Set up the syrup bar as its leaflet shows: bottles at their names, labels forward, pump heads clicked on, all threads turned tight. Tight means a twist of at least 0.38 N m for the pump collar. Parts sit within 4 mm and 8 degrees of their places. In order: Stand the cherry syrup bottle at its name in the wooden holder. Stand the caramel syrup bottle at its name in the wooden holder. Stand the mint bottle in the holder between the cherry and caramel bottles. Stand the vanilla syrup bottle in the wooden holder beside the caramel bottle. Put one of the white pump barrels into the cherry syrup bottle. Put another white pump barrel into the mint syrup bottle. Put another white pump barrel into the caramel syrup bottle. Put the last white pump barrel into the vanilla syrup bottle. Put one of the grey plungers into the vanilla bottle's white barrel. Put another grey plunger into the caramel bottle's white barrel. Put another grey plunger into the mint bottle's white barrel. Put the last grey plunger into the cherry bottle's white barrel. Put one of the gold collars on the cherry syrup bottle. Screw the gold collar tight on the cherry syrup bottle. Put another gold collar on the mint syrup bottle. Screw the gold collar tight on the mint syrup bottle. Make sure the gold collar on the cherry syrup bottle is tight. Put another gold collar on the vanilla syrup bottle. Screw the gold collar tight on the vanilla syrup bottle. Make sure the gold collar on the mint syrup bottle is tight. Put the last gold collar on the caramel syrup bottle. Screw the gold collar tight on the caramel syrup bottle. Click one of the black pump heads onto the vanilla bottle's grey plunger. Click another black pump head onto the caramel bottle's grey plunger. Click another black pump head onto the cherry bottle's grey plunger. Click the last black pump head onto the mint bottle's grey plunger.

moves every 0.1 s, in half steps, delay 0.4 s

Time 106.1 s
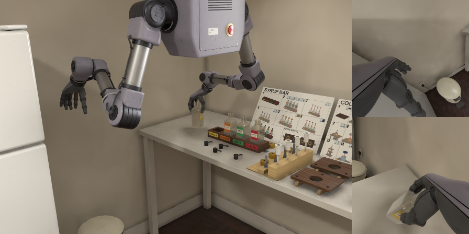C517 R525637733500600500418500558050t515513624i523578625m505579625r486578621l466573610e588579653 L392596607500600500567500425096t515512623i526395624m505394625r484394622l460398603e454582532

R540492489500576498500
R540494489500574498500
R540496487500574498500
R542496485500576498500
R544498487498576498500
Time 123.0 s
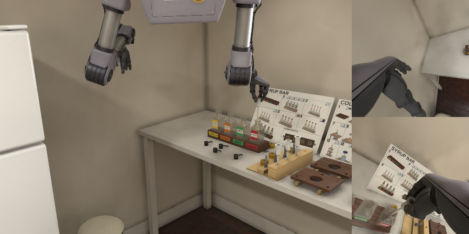C517 R599610672503600502586496551012t514533624i522560625m505561625r488543556l472540551e559558579 L433566680500600500493500400096t515512623i526395624m505394625r484394622l460398603e423553583

R503528500
R501526499
R500526500
R500524500
R500514500
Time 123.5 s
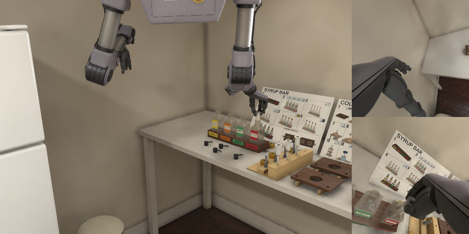C517 R598627672503600502586496551012t514533624i522560625m505561625r488543556l472540551e561558581 L433566680500600500493500400096t515512623i526395624m505394625r484394622l460398603e423553583

hold
hold
hold
R500504500t502515495i499491497m500491496
R500506500t501505499i500497499m500497499
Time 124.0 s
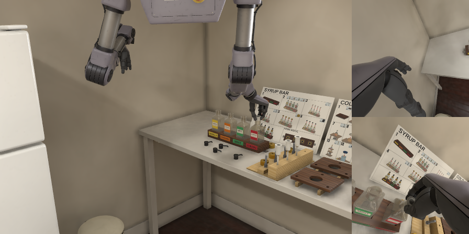C517 R599632672503600502586496551012t514533624i522560625m505561625r488543556l472540551e561558583 L433566680500600500493500400096t515512623i526395624m505394625r484394622l460398603e423553583

Rt500499500i500501500m500501500
hold
Ri500502500m500502500
Rt500501499i500502500
Rt500499499i500504500m500504500
Rt500494500i501510501m500508501r500499503l500499502
Rt500490500i501515501m500513501r500499505l500499504
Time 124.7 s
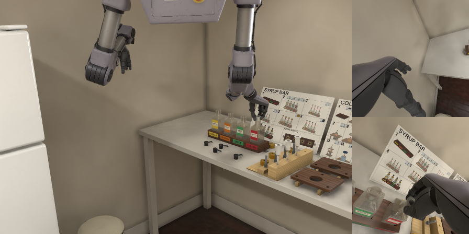C517 R599632672503600502586496551016t514530625i522560625m505561625r488543556l472540551e561558583 L433566680500600500493500400096t515512623i526395624m505394625r484394622l460398603e423553583

Rt501489500i502519500m500517500r500499505l501498505
Rt501491500i501510499m500519500r500499505l500499505
Ri500503500m500505500r500499505l500499504
Ri500499500m500498500r500499504
R500500500
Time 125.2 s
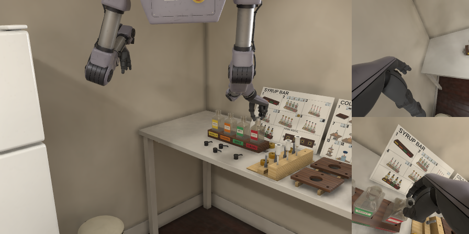C517 R599633672503600502586496551028t514525624i522569626m505567624r488542559l473539553e561558583 L433566680500600500493500400096t515512623i526395624m505394625r484394622l460398603e423553583

Ri500499500m500497500l500500501
R501494499t500497500i500502500m500502500
R505474491
R515464475
R530474446
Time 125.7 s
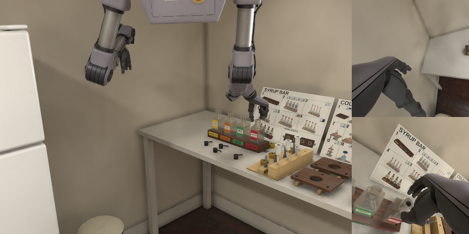C517 R599633672503600502586496551047t515516624i523578625m505579625r489540566l473537559e562558583 L433566680500600500493500400096t515512623i526395624m505394625r484394622l460398603e423553583

R544492420
R550500410499500501500
R552502409
R553502410499500501500
R553504407497500503500
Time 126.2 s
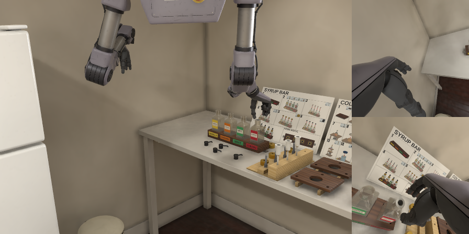C517 R602628667503600502586496551052t515513624i523580625m505581625r489540566l473537559e563558576 L433566680500600500493500400096t515512623i526395624m505394625r484394622l460398603e423553583

R552502412
R552502412499500501500
R553502407
R549502415499500501500
R544504423
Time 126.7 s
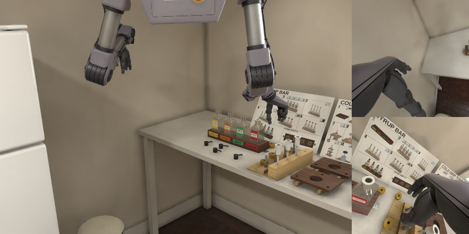C517 R617628640501600501586498551052t515513624i523580625m505581625r489540566l473537560e578554550 L433566680500600500493500400096t515512623i526395624m505394625r484394622l460398603e423553583

R536508438
R520518464
R508524483
R500516497
R500506500
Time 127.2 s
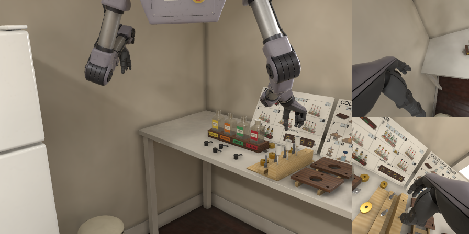C517 R629629618500600500586500551052t515513624i523580625m505581625r489540566l473537560e592544533 L433566680500600500493500400096t515512623i526395624m505394625r484394622l460398603e423553583

hold
hold
R500518500t500503500i500498500m500498500
R500534500t500506500i500495500m500496500
R499536499m500496500
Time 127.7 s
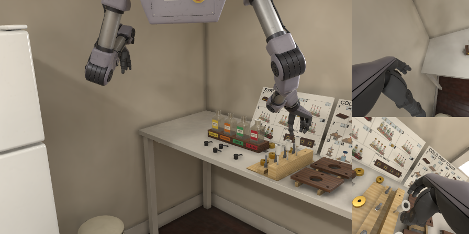C517 R631632615500600500586500551052t515513624i523580625m505581625r489540566l473537560e591544533 L433566680500600500493500400096t515512623i526395624m505394625r484394622l460398603e423553583

R500528500t500504500i500495500m500496500
R500516500t500504500i500496500m500496500
R500506500i500496500m500496500
Rt500503500i500496500m500496500
Rt500503500i500496500m500496500
